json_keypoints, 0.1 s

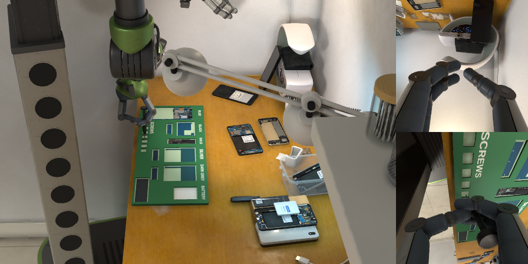R 122 13 48, 7 -33 -94, 98 -14 12, 0, tips 0 4 125, 12 -1 128, -12 4 127. L 438 165 303, 71 -29 -64, 35 94 -4, 4, tips 0 11 146, 12 -10 147, -12 -10 147. Base. Camera -116 -1398 1054, 23 78 -58, 96 -28 0
{"right": {"points": [113.5, 53.0, 161.1, 111.8, 14.4, 47.1, 131.4, 11.7, 49.5], "thumb": [0.0, 4.1, 124.7], "index": [11.5, -1.3, 128.2], "middle": [-11.5, 3.6, 127.5]}, "left": {"points": [352.3, 200.3, 379.1, 442.0, 176.5, 302.1, 433.5, 153.9, 303.0], "thumb": [0.0, 10.9, 145.7], "index": [11.5, -10.3, 146.7], "middle": [-11.5, -10.3, 146.5]}, "base": [0.0, 0.0, 0.000]}

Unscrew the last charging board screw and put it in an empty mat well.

{"right": {"points": [117.7, 52.3, 158.0, 116.0, 13.8, 43.9, 135.7, 11.0, 46.3], "thumb": [0.0, 18.2, 111.9], "index": [11.5, -15.3, 118.6], "middle": [-11.5, -7.1, 120.6]}, "left": {"points": [352.5, 200.4, 379.1, 442.2, 176.8, 302.1, 433.6, 153.8, 303.0], "thumb": [0.0, 11.7, 146.2], "index": [11.5, -10.8, 146.6], "middle": [-11.5, -10.4, 146.5]}, "base": [-0.1, 0.0, 0.000]}
